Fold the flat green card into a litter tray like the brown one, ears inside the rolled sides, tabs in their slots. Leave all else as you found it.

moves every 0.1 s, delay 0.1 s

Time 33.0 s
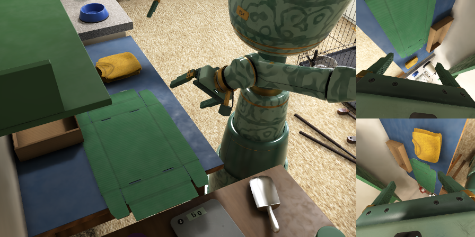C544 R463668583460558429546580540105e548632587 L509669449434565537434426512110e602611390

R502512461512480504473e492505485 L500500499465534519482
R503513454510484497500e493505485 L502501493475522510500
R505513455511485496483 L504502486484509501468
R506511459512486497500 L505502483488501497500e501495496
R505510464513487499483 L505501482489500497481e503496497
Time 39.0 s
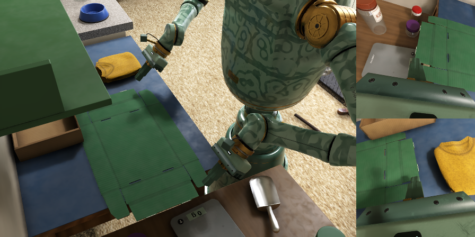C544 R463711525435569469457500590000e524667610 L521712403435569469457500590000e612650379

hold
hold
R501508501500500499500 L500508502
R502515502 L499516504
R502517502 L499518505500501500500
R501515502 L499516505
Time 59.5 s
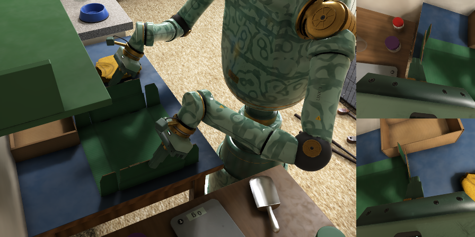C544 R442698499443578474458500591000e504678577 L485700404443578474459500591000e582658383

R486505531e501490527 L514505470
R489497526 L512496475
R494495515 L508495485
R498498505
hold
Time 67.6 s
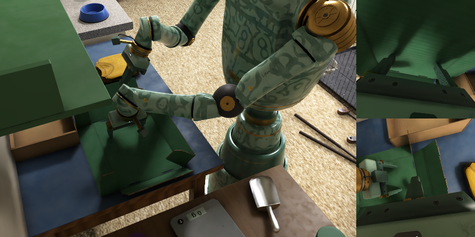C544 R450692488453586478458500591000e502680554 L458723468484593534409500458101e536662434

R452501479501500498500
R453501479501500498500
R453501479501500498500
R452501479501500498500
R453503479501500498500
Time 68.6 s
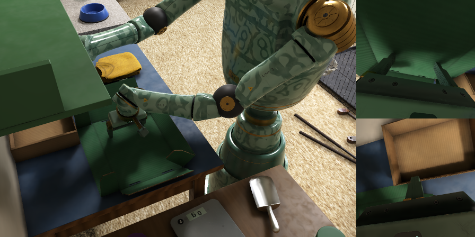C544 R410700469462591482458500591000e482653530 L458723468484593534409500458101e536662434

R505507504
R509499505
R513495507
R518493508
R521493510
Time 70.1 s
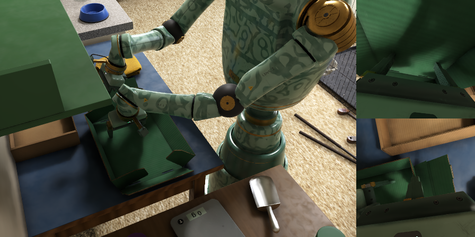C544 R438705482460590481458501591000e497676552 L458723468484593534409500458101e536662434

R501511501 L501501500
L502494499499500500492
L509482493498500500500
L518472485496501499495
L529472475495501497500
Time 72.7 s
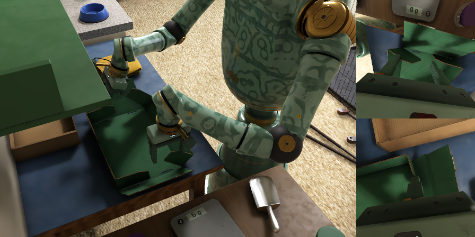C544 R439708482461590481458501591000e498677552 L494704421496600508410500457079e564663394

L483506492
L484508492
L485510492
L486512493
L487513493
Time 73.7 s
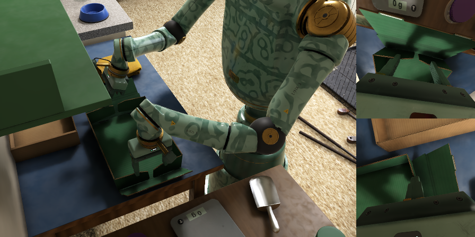C544 R439708483461590481458501591000e498677552 L482710415496600508410500457077e555663401

R495476503499499503536 L500512499
R491472515499499503500e498498510
R487474529498499503526 L501511500
R484482539
R483490543499500502507
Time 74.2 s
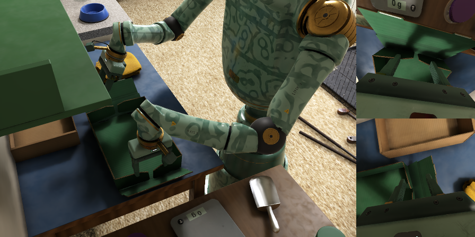C544 R435696492457587478456501590053e497676557 L482711415496600508410499457076e555663401

R481497545
R481502544500500500504e502495532
R483509539
R486517530
R492524516
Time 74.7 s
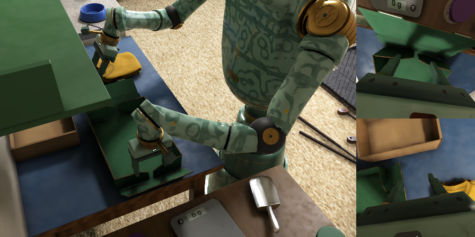C544 R426698515456587478456501590064e498673577 L482711415496600508410499457076e555663401

R497527505
R500520499
R499509498
R499504499
hold
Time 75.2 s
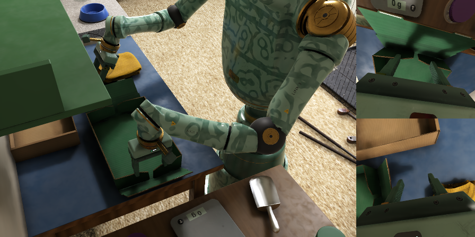C544 R425706517456587478456501590064e500674578 L482711415496600508410499457076e555663401

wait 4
R499501498
hold
hold
hold
R504494489
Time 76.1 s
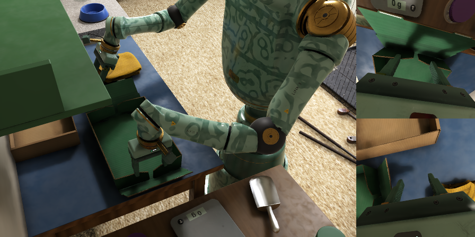C544 R425707516456587478456501590064e500674578 L482711415496600508410499457076e555663401

R509487480e499504485
R510484477501501500500
R510485477
R510491475
R510493474
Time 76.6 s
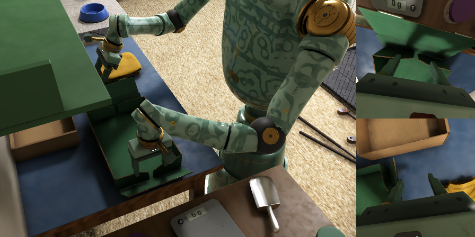C544 R431699506455587479457500590064e499675570 L482711415496600507410499457076e555663401

R511495475
R510497476 L501511500500499499497
R509499479
R507502481499500499500
R506506484495500497500
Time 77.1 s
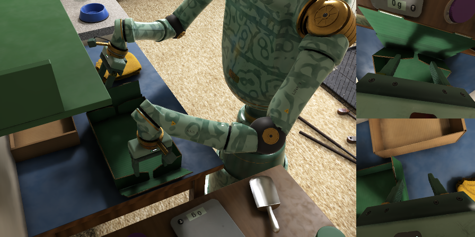C544 R436698494456587478457501590063e498677562 L482711415496600507410499457076e555663401

R505509487490500495500e507506500
R504512488487500494500e510507504
R505514487485499493503e510506505
R506517486485499493500 L501508500500500500500
R506518486485500493500
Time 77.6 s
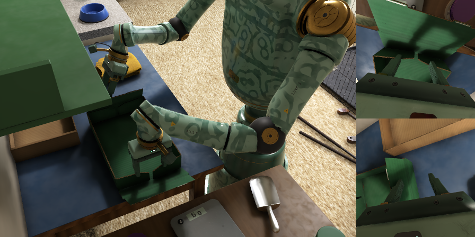C544 R439703488465584458458527587066e503680563 L482711415496600508410500457072e555663401

R505517489486500493500
R504513491486499493500
R505508489489499494500
R506503487494500496482
R506502487499500499500
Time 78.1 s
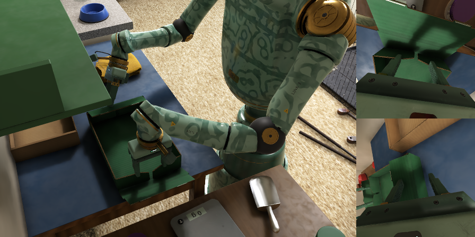C544 R442708482474575440463550578050e507682564 L482711415496600508410500457072e555663401

R504504491504500501494
R503505493509499504500
R502506495514499506500e498501486
R502506496516499507500e498500483
R501507496517500508500
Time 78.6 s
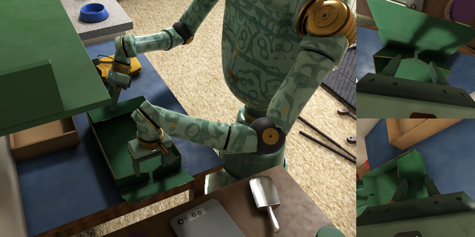C544 R443709479468582452459533585044e506682559 L482711415496600508410499457072e555663401

R500509498518500509500
R500511498518500508500
R499513500516500507500
R498514503513500505493
R497515504508500503500
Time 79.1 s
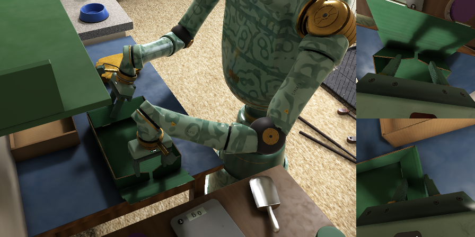C544 R443714479456587476457503590038e505681552 L482711415495600508410499457072e555663401

R497516504503500501496
R498515504
R498513504
R497509504502500499500
R497507505503500497487
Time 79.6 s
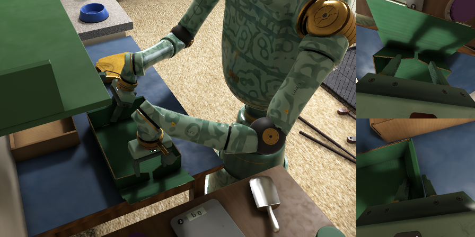C544 R443720480456587478457501590034e505681553 L482711415495600508410499457072e555663401

R496504506
R496504507502500499490
R495504507503500500490
R496504507504500500490
R496504506504500501490
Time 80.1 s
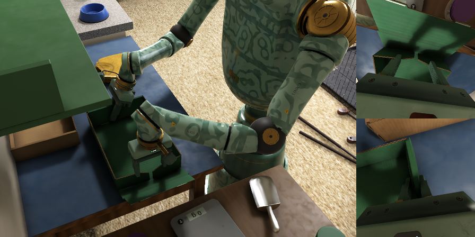C544 R442720481459588477456504590019e504681553 L482711415495600508410499456072e555663401

R496504505504501501491
R497504505504501501491
R497505504503500501492
R498505503503500501494
R498505502502500500495
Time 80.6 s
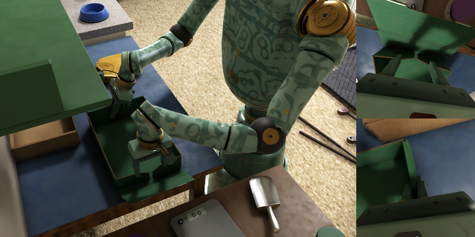C544 R442720482458588478457502590009e504681554 L482711415495600508410499456072e555663401

R498505502502500500495
hold
hold
R498503500499500504506
R497502498497500508500
R496501497495500512500
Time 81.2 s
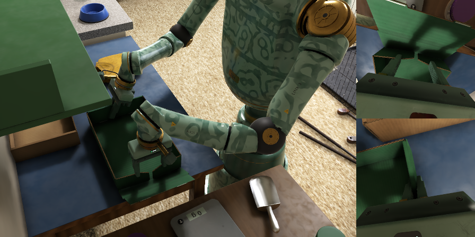C544 R442720482456587478456500590009e505681555 L482711415496600508410499456072e555663401

R496501497494501512506
R496502498495501511500
R497503498495501510500
R497503499496500509500
R498504499496500508500 L501506500
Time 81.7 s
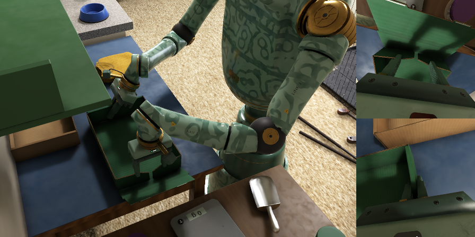C544 R440719481444578473457500590010e507682559 L482711415496600508410499457072e555663401

L501494498499503500500
R498504499497500507519 L501482494498505500500e499496495
R497505502501501509500 L502480490496510501500e501495494
R496505504505501510500 L504486486494515502497
R497506503504501508500 L504492484492518502500
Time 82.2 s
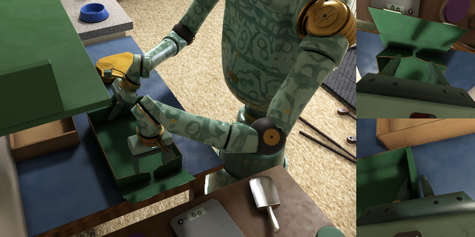C544 R440718481440576474456496590028e507683558 L483705412495600504406497467073e556661398

R497507502 L504494484492518502497
L504494485492517503500
L504494485493517503500
L504494484493517502500
L504494484492518502497
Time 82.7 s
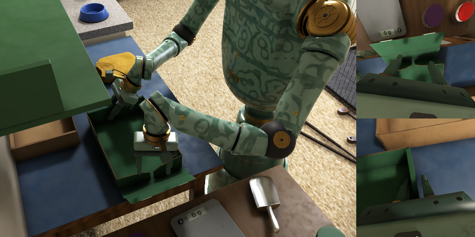C544 R439718481438575476456493590028e507683558 L485702404489599493401489500068e561660394

L504494484492518502500
L503495485493517503500
L503496485493517503500
L504498484492517502500
L503500485492517502500
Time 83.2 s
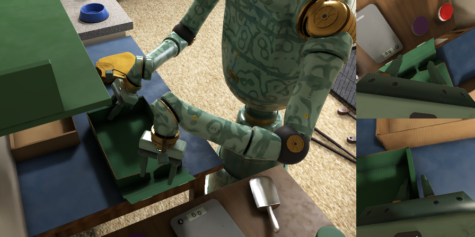C544 R439718481438575476456493590028e507683558 L488699395481597484407487534065e568659389

L503502485492518503500
L503503485493518503500
L503503485493517502500
L503503485492517502500
L503503486492517503500
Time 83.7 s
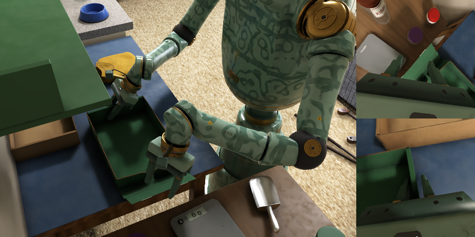C544 R439718481438575476456493590028e507683558 L490700387470593479423490563065e577659385

L503504486492518503500
L503504485492518503500
L503503486493518502500
L502505487493517502500
L501516491495512502500
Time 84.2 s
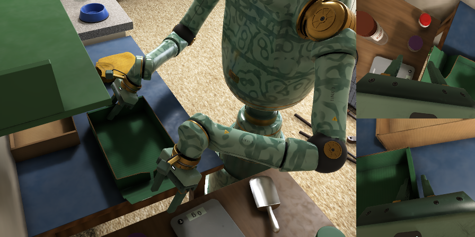C544 R439718481438575476456493590028e507683558 L492701380459588478448497586065e586657381

L500525495497507501500
L500521498498504501500
L499511500
L500504500500500500500
hold
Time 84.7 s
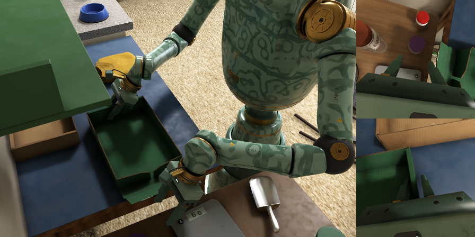C544 R439718481438575476456493590028e507683558 L492710378454586479458500591065e589659383

hold
hold
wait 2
L498501499
L497501499
hold
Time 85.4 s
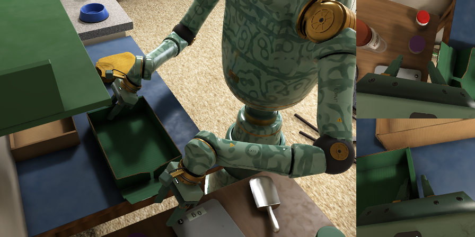C544 R439718481438575476456493590028e507683558 L492710378455587479457500590065e588659383

hold
hold
L498498508500499500500
L495493517
L489483526e487506506
L485475532
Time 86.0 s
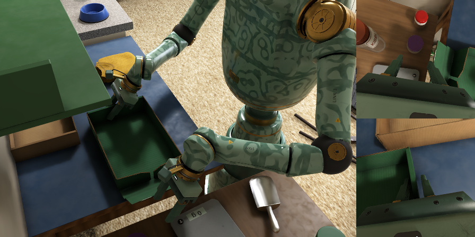C544 R439718481438575476456492590028e507683558 L491708382455586478456500590064e586660384

L483481534501500499500
L484491531
L486494525
L488497523
L489499521
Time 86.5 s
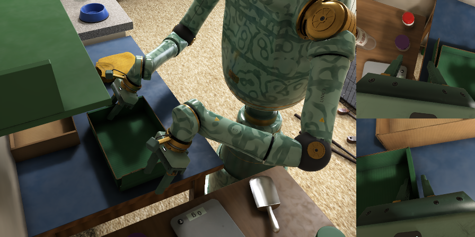C544 R439718481438575476456492590028e507683558 L484699397455587478456500590065e575662388

L490501518501500500500
L491504514505500503500
L492508512510500505500
L493512511513500506500
L493514512514500507500
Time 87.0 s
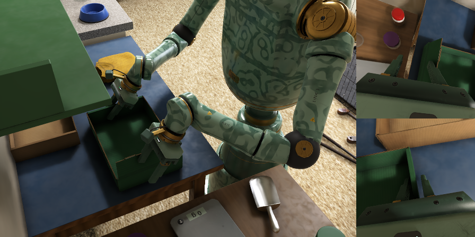C544 R439718481438575476456492590028e507683558 L479701405451586486456489589065e574665391

L493517513515501508500
L493519513515501507500
L494518511514500506500
L495514509514500506500
L495508509511501505500e507508506
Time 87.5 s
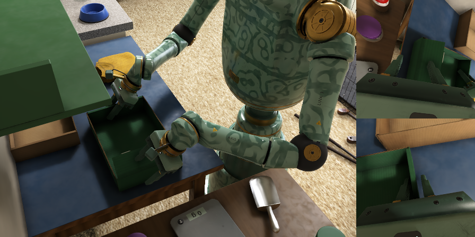C544 R439718481438575476456493590028e507683558 L476709411439579509460460582064e581669392

L494503512507501503483e501507508
Re506503502 L493502513502500501500e496505507
L494503510497500498481
L497506506491500495500
L497506505487501493500
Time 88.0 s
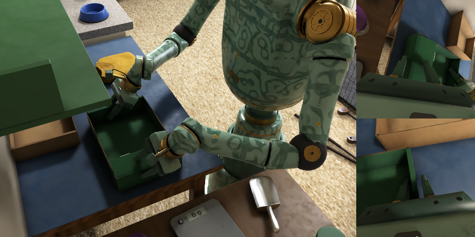C544 R439718481438575476456493590028e508683558 L474710416437576515461452579044e580671395

L497507505484501491500
L498507504483500491500
L498509502483500491500
L499511501483500491500
L499513499485500492500
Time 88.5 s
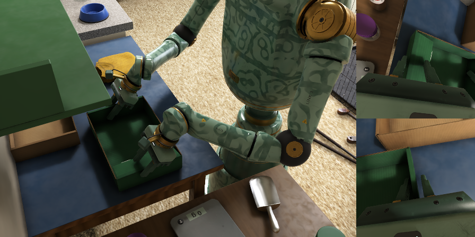C544 R439718481438575476456492590028e508683558 L473713418449585491457484589044e569671400

L501515498488500493493
L502516496
L501516495497500498494
L501515495499500499497
L501512497
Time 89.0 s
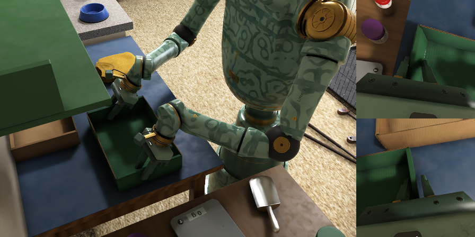C544 R439718481438575476456493590028e508683558 L474719417455586479456499590032e566672403

L501509496500500498500
L502507495501500496488
L502504494
L502504492499499498483
L502504492
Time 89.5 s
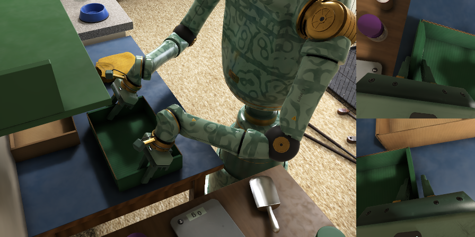C544 R439718481438575476457493590028e508683557 L474722416456588481457498590025e567672403

L502504493498500498490
L501504494497500498490
L501504495497499498491
L501505496498499498492
L500505497498500498493
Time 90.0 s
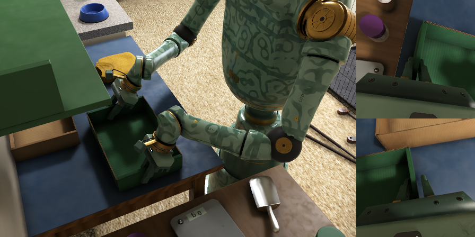C544 R439718481438575477457492590028e508683558 L475722414456588481456498590013e567672402

L500505497498500498494
R498508501499500504500 L500505498499500498495
L500504498499500498495
L500504498499499499495
hold
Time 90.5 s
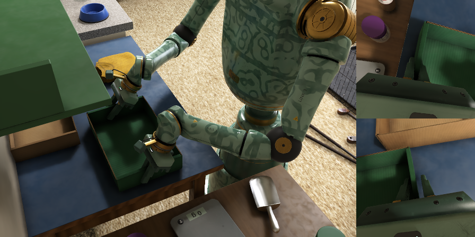C544 R440718481438575476457492590028e508683558 L475722414457588479457500590009e567672402

hold
L498501498498500503506
L496499498496500508500
L495498497494499512500
L495498497494499512506
L496499497494499511500
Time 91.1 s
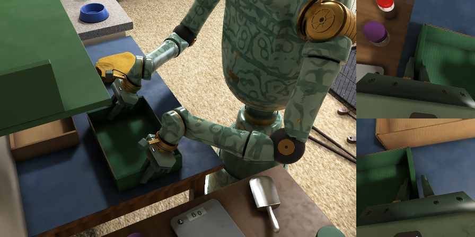C544 R440718481439575476456492590028e508683558 L474721414449582475457500590009e569672402

L496499497494499511500
L497500498495499510500
L497501498496499508500
hold
L498503498495499507518
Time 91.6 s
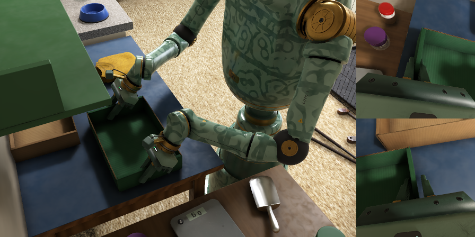C544 R440718481438575476456492590028e508683558 L473720413442577473457500590010e572673401

L499503496492499504500
L500505495489499501500
L500506496
L500506497
L500506497497500503500
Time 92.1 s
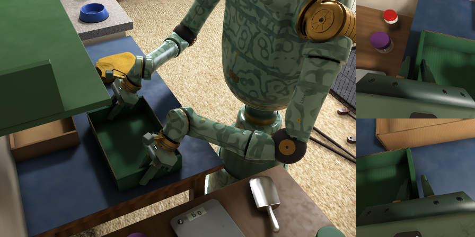C544 R440718481438575476456492590028e508683558 L473719412443575466457508590028e571674403

hold
hold
R498499501499500504515 L500498498498500503516
R498489502499500504537 L500488498498500503537
R498475502496500505500 L501475499500500505500
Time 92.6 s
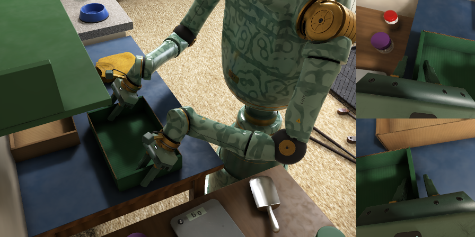C544 R439717482438575477456492590065e508683558 L473717412442574465457509590065e571674402

R501464503494500504525 L504464500502500506526e510497493
R504456509493499502500 L510456498502500507500
R505451515493499502514 L516451495502500507513
R507453524495500503500e504500521 L525453492501500506500
R509458531496500504506e507500525 L531458489499500505507
